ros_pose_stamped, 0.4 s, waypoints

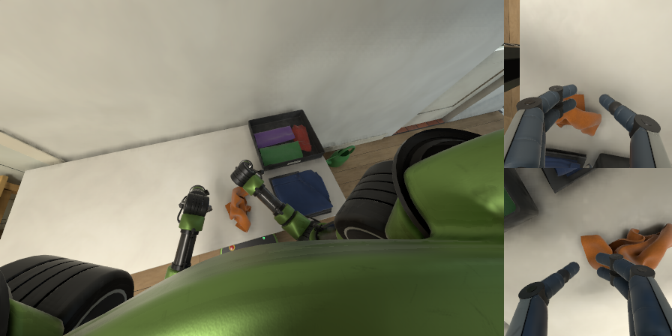R 419 -76 139, 0 -1 -100, -95 32 0, 24, tips 0 -21 145, 12 20 147, -12 20 147. L 345 144 157, 0 0 -100, 98 17 0, 32, tips 0 25 146, 12 -24 147, -12 -24 146. Base. Camera 92 -17 955, 42 -11 -90, -26 -97 0
right_pose: {position: {x: 0.4191, y: -0.0757, z: 0.1390}, orientation: {x: 0.583, y: -0.813, z: 0.002, w: 0.002}}
right_gripper: {position: 0.0237}
right_thumb: {thumb_x: 0.0000, thumb_y: -0.0210, thumb_z: 0.1453}
right_index: {index_x: 0.0115, index_y: 0.0196, index_z: 0.1467}
right_middle: {middle_x: -0.0115, middle_y: 0.0199, middle_z: 0.1466}
left_pose: {position: {x: 0.3453, y: 0.1444, z: 0.1571}, orientation: {x: -0.643, y: -0.766, z: -0.001, w: 0.001}}
left_gripper: {position: 0.0318}
left_thumb: {thumb_x: 0.0000, thumb_y: 0.0250, thumb_z: 0.1455}
left_index: {index_x: 0.0115, index_y: -0.0239, index_z: 0.1465}
left_middle: {middle_x: -0.0115, middle_y: -0.0240, middle_z: 0.1465}
base: {forward: 0.0000, left: 0.0000, turn_left: 0.000}

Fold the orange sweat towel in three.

right_pose: {position: {x: 0.4141, y: -0.0722, z: 0.0245}, orientation: {x: 0.621, y: -0.784, z: -0.003, w: 0.001}}
right_gripper: {position: 0.0238}
right_thumb: {thumb_x: 0.0000, thumb_y: -0.0212, thumb_z: 0.1459}
right_index: {index_x: 0.0115, index_y: 0.0203, index_z: 0.1472}
right_middle: {middle_x: -0.0115, middle_y: 0.0196, middle_z: 0.1470}
left_pose: {position: {x: 0.3447, y: 0.1449, z: 0.1572}, orientation: {x: -0.643, y: -0.766, z: -0.001, w: 0.001}}
left_thumb: {thumb_x: 0.0000, thumb_y: 0.0253, thumb_z: 0.1451}
left_index: {index_x: 0.0115, index_y: -0.0235, index_z: 0.1467}
left_middle: {middle_x: -0.0115, middle_y: -0.0235, middle_z: 0.1466}
base: {forward: 0.0000, left: 0.0001, turn_left: 0.000}
